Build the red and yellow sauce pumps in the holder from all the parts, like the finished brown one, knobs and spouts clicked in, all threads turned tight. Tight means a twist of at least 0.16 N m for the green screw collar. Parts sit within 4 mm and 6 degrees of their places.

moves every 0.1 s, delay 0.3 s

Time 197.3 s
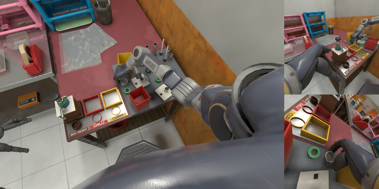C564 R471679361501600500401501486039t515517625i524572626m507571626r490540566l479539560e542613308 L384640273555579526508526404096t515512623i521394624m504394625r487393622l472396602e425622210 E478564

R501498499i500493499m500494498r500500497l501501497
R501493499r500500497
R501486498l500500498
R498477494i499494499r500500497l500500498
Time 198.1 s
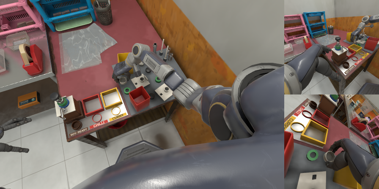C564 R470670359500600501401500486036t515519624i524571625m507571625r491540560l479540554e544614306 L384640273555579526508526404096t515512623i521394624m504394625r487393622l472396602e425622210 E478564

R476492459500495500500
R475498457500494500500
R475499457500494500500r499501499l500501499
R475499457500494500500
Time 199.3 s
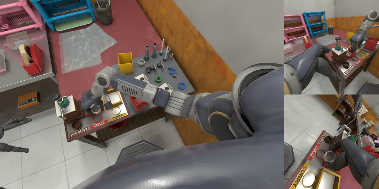C564 R439663309501600500407501463036t515519624i524571625m506571625r490542556l478542551e536619298 L384640273555579526508526404096t515512623i521394624m504394625r487393622l472396602e426622211 E478564

R501521498
R501512500
hold
hold
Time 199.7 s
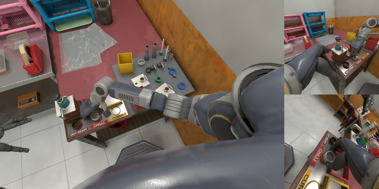C564 R437674304501600500408500461036t515519624i524571625m506571625r490542556l478542551e534619296 L384640273555579526508526404096t515512623i521394624m504394625r487393622l472396602e426622210 E478564

R501499499
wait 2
R501502500
R501504500
R501504500
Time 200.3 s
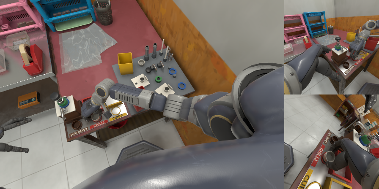C564 R437676304500600500408500461036t515519624i524571625m506571625r490542556l478542551e533619295 L384640273555579526508526404096t515512623i521394624m504394625r487393622l472396602e426622210 E478564

R501503500
R501504500499500501500
R501504500
R501503500499500501500
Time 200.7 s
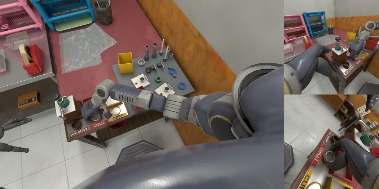C564 R437678305500600500408500461036t515519624i524571625m506571625r490542556l478542551e533619295 L384640273555579526508526404096t515512623i521394624m504394625r487393622l472396602e426622210 E478564

hold
R502501499
hold
hold
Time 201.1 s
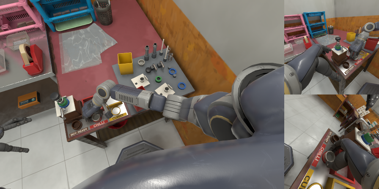C564 R437679305499600498408498461036t515519624i524571625m506571625r490542556l478542551e533619295 L384640273555579526508526404096t515512623i521394624m504394625r487393622l472396602e425622210 E478564

R502500499t500509499i499495499m501496499r500501500
Rt500503500i500498500m500499500r500501500
R501499500t500499500i500501500m500501500r500499500
R501497500t500498500i500502500m499502500r500499500
R502488500t500497500i500504500m500503500
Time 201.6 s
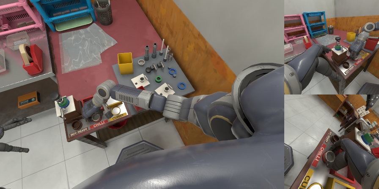C564 R437679305499600498408498461037t515519624i524571625m506571625r490543556l478542551e533620295 L384640273555579526508526404096t515512623i521394624m504394625r487393622l472396602e426622210 E478564

R503479501t500496500i500504500m500504500
R505474506501502500500t500489500i500513500m500512500r500500503l501498502e506499505
R510472514501505500500t500491500m500512500r500499504l500499503
R518476526501508501500r500499508l501498506
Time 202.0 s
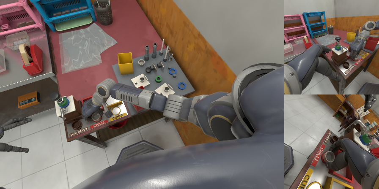C564 R437676305499600498408498461042t515517624i524574626m506574625r490542556l478542551e534620295 L384640273555579526508526404096t515512623i521394624m504394625r487393622l472396602e426622210 E478564

R525482536501510501500r500499506l500499504
R528485541502511500500
R529486543502512500500r500500502l500500502
R530487543502512500500r500500502
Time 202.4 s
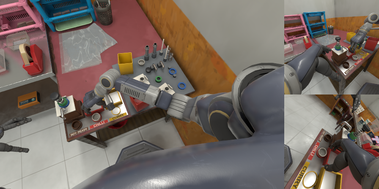C564 R444664316498600500404498472064t515507624i524586626m506586625r490541563l479540556e540620295 L384640273555579526508526404096t515512623i521394624m504394625r487393622l472396602e426622210 E478564

R530487543502512499500
R529486543502512499500l500500501
R529486543502512500500l500500501
R530486543502512500500
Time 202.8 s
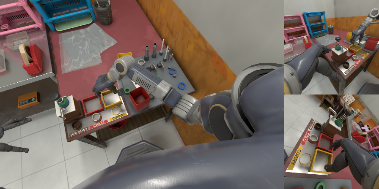C564 R457658336498600504400499491064t515507624i524586626m506586625r490540566l479540558e545621295 L384640273555579526508526404096t515512623i521394624m504394625r487393622l472396602e425622210 E478564

R530486543502513499500
R529487543503513499500l501499501e508492515
R529487543503512499500
R530488544502512499500
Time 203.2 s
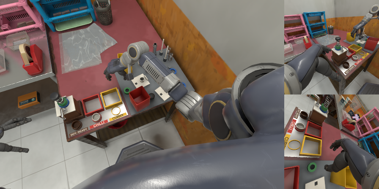C564 R468653353499600506400499507064t515507624i524586626m506586625r490540566l478540559e547620297 L384640273555579526508526404096t515512623i521394624m504394625r487393622l472396602e425622210 E478564

R530491544502513499500
R530494544502513499500
R529498544502512499500
R527504541502512499500
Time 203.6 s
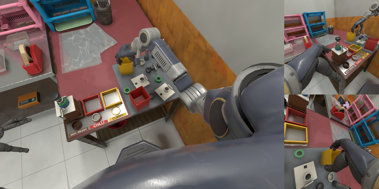C564 R481648373502600509404500527064t515507624i524586626m506586625r490540566l479539560e550616303 L384640273555579526508526404096t515512623i521394624m504394625r487393622l472396602e425622210 E478564

R525509536503511499500
R518513525502507499500
R511515515501504500500
R505510507501502500500
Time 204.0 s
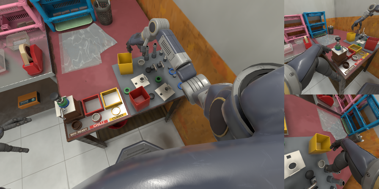C564 R495649394506599511411500546064t515507624i524586626m506586625r490540566l479539560e551610311 L384640273555579526508526404096t515512623i521394624m504394625r487393622l472396602e425622210 E478564

R502504501501501500500
hold
hold
hold
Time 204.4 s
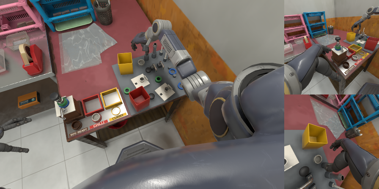C564 R498653399507599512413500549064t515507624i524586626m506586625r490540566l479539560e550609313 L384640273555579526508526404096t515512623i521394624m504394625r487393622l472396602e425622210 E478564

hold
R501518499
R501535499
R501541498
R501537499501501500500
